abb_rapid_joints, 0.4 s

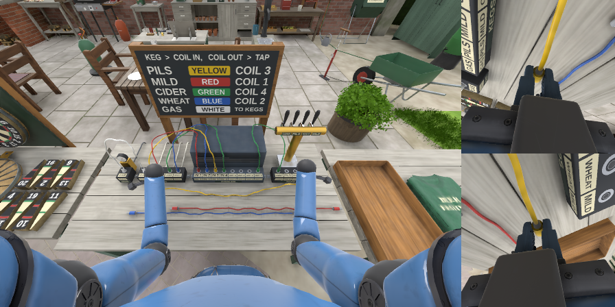R joints 14 14 86 -20 -89 -92, 531 -408 89, 10 -37 -92, 96 -19 18, 15. L joints 14 10 91 -21 -92 -90, 499 404 90, 6 38 -92, -95 -26 -17, 15. Torso joints 796. Base. Head 0 50. Camera 107 0 877, 64 0 -77, 0 -100 0
T_ROB_R: MoveAbsJ [14.3,13.9,86.2,-19.8,-88.7,-92.5], vmax, fine, tool0;
T_ROB_R: g_MoveTo 14.9;
T_ROB_L: MoveAbsJ [14.4,10.1,91.5,-20.7,-91.9,-89.9], vmax, fine, tool0;
T_ROB_L: g_MoveTo 14.9;
Set_torso [795.5];
Set_base [0.0,0.0,0.0];
Set_head [-0.1,50.4];

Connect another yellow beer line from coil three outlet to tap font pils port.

T_ROB_R: MoveAbsJ [17.8,12.2,98.2,-7.4,-96.1,-84.6], vmax, fine, tool0;
T_ROB_R: g_MoveTo 0.0;
T_ROB_L: MoveAbsJ [17.4,8.9,102.8,-8.5,-98.7,-81.8], vmax, fine, tool0;
T_ROB_L: g_MoveTo 0.0;
Set_base [-0.1,0.0,0.0];
Set_head [0.0,50.4];
